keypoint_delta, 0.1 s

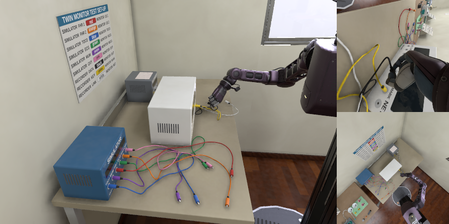R 201 589 1099, -62 73 29, -25 17 -95, 2, tips 16 29 90, 15 48 92, 5 38 52, -8 36 47, -18 36 43. Base. Camera 666, -2 49 87, 100 4 0

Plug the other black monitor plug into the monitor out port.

R481526502477485485483485493t502519488i505482486m500500500r500500500l500500500
